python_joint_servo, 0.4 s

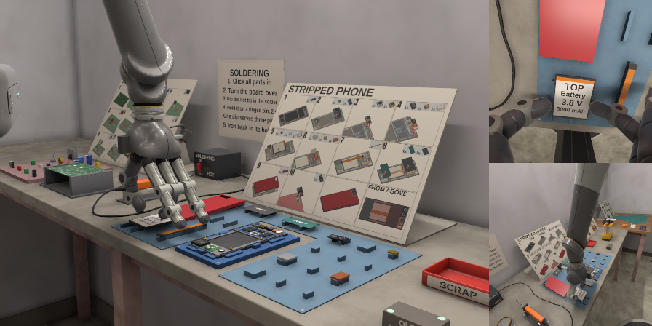R joints -57 43 -15 122 28 22 72, 376 293 30, 0 0 -100, 44 -90 0, 53, tips 0 -39 162, 30 116 164, 0 37 164, -30 123 159. Torso joints 830. Base. Camera 204 -671 308, 35 92 -19, 94 -35 0
arm.servo_j([-0.989, 0.756, -0.266, 2.134, 0.496, 0.379, 1.250])
arm.gripper.move(0.053)
arm.move_thumb(0.000, -0.039, 0.162)
arm.move_index(0.030, 0.116, 0.164)
arm.move_middle(0.000, 0.037, 0.164)
arm.move_ring(-0.030, 0.123, 0.159)
torso.move(0.830)
base.move(0.000, 0.000, 0.000)

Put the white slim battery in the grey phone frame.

arm.servo_j([-0.990, 0.755, -0.271, 2.136, 0.504, 0.380, 1.263])
arm.move_index(0.030, 0.122, 0.159)
arm.move_ring(-0.030, 0.125, 0.157)
